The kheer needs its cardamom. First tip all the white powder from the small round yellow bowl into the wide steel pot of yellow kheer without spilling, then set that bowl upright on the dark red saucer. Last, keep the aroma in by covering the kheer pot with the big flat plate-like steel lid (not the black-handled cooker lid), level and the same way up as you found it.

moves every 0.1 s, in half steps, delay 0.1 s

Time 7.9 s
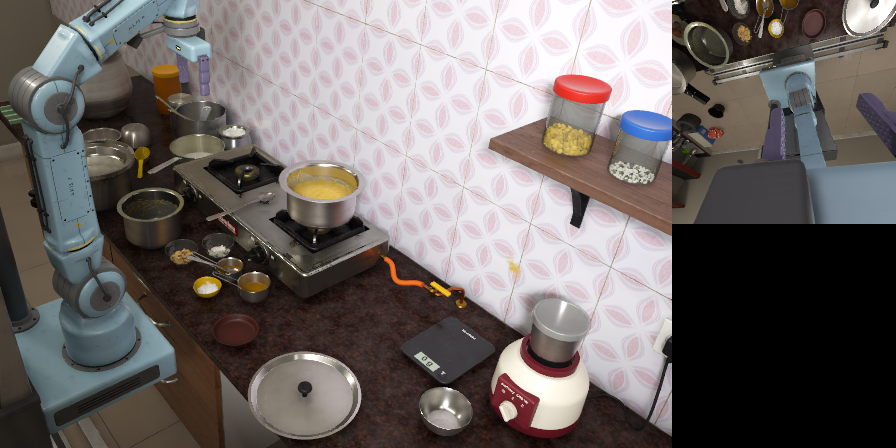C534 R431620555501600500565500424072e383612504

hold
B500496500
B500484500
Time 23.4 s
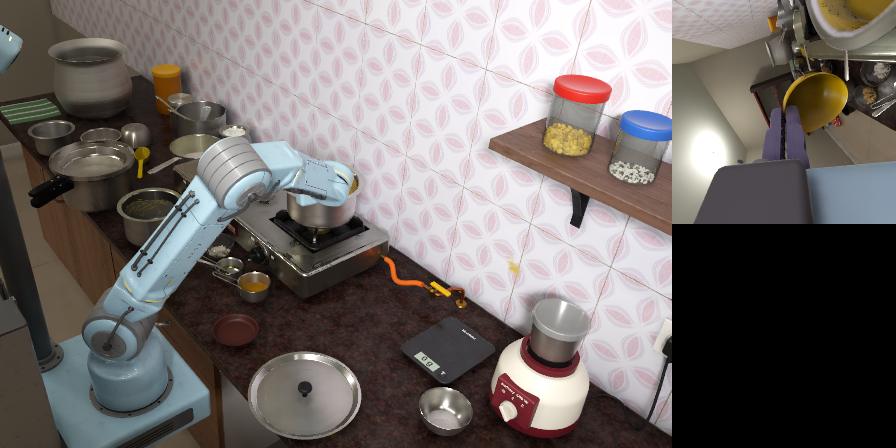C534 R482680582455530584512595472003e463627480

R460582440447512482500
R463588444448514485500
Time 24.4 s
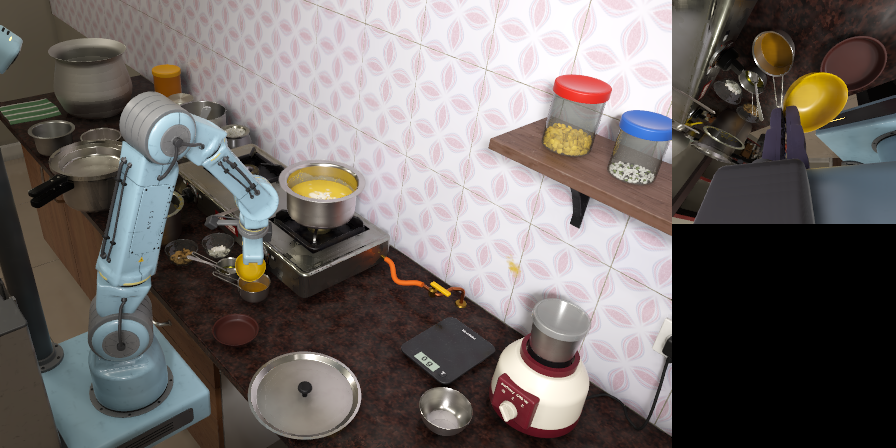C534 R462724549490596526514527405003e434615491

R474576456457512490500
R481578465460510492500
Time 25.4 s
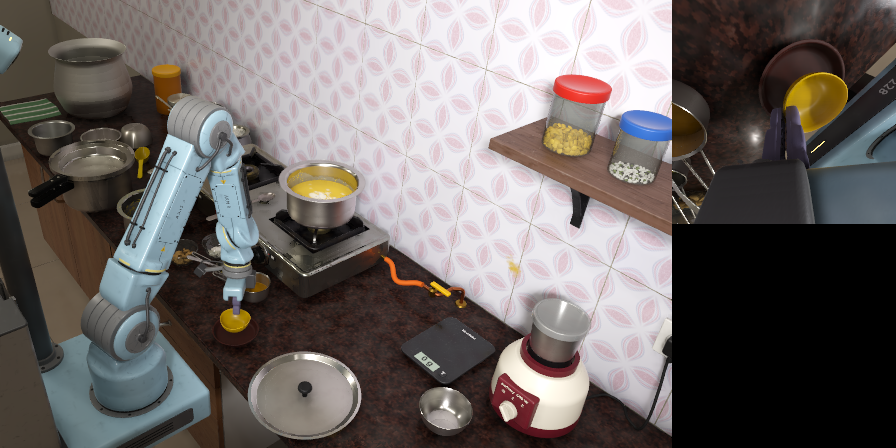C534 R456756538500597475501475403003e444630525

hold
hold
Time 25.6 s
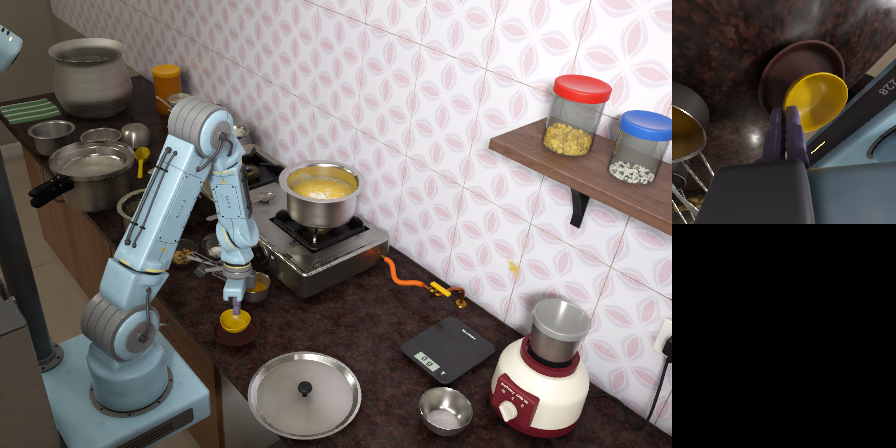C534 R456756537500597475501475403003e444630525

hold
R500504500
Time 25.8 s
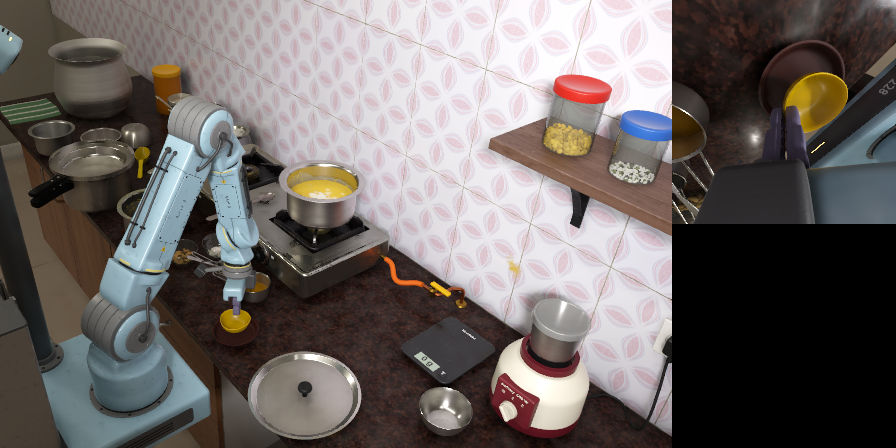C534 R456756537500597475501475403003e444630525

R500508500
R501510498
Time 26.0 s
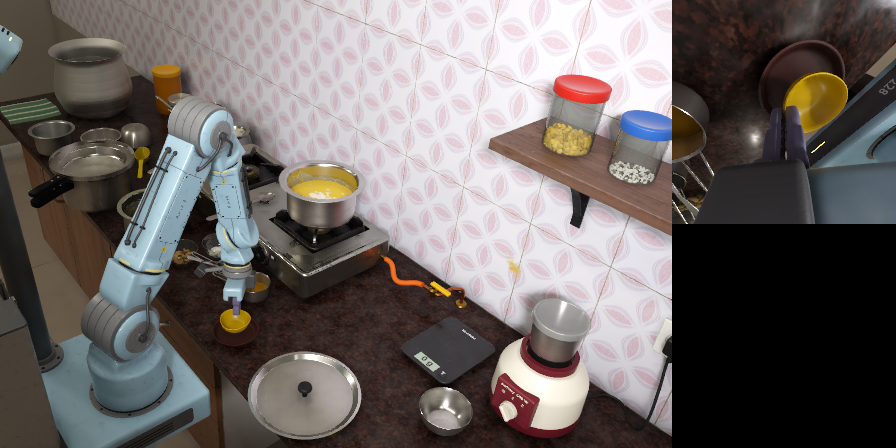C534 R456757537500597475501475403003e444631525

R501510498
R502510501
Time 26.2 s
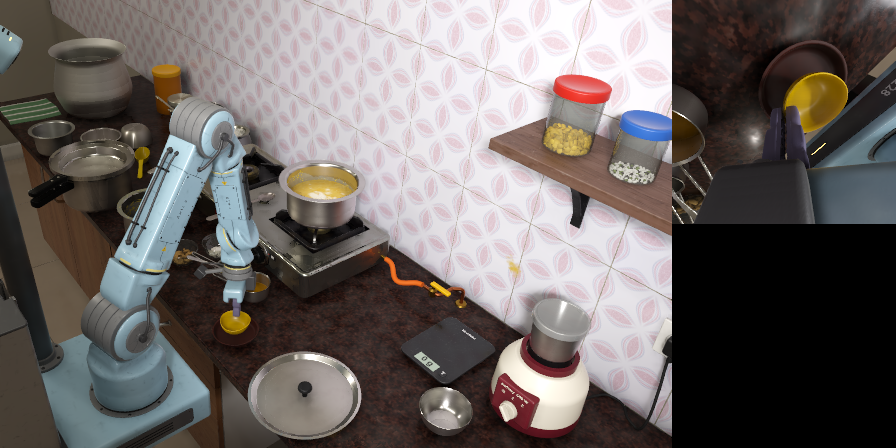C534 R456758537500597475501475403003e444631526

R502510501
R500510500
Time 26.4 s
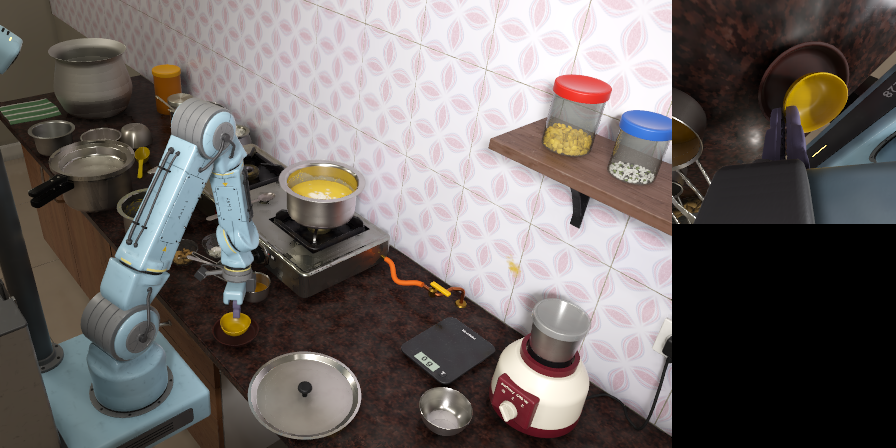C534 R456759537500597475501475403003e445632527

R498510499
R500510500
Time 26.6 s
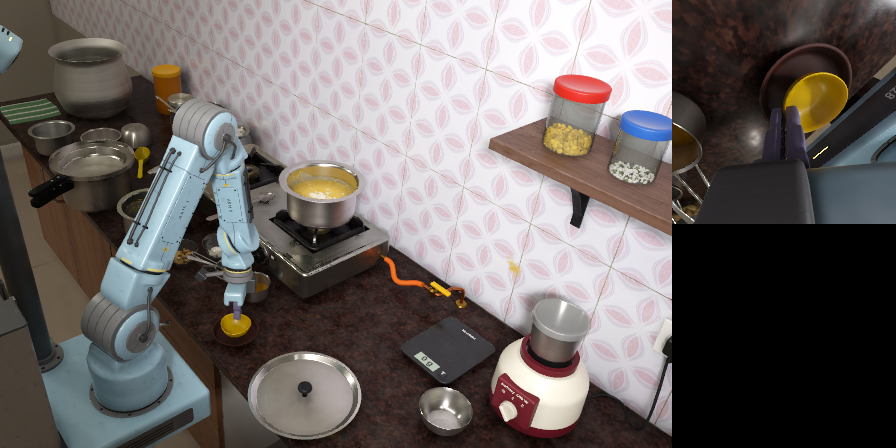C534 R456760537500597475501475403003e445633528

R500510500
R500500500
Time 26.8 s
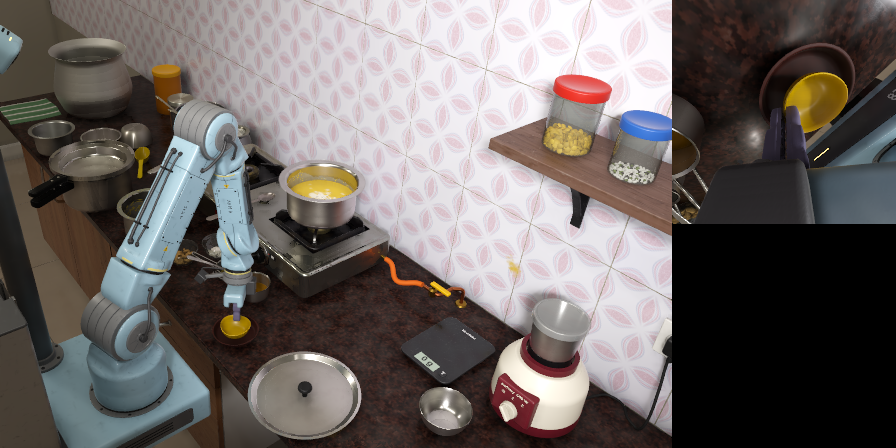C534 R456761537500597475501475403003e446634529

hold
hold
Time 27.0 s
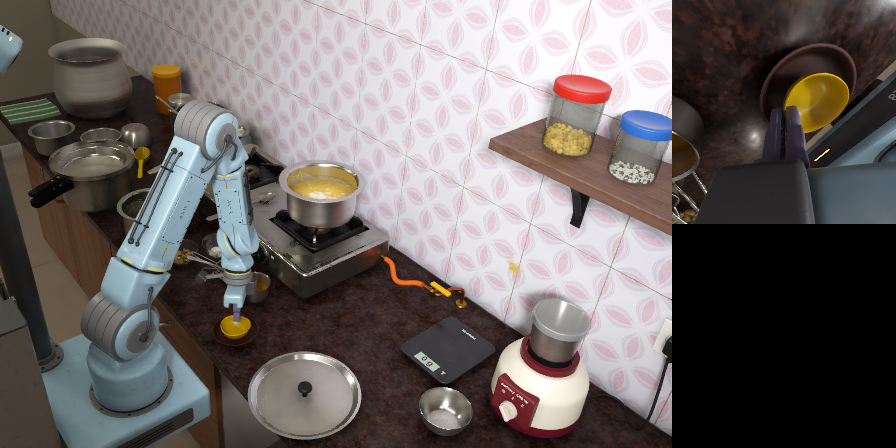C534 R456761537500597475501475403003e445634529

hold
hold
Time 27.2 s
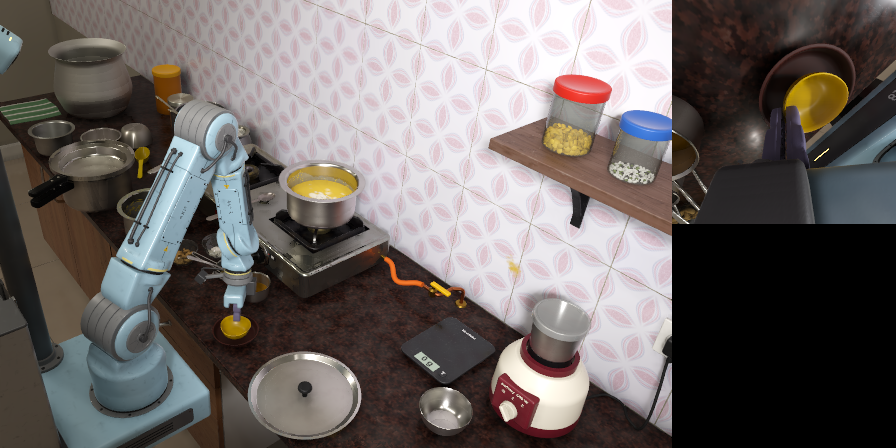C534 R456761537500597475501475403003e445634529

hold
hold
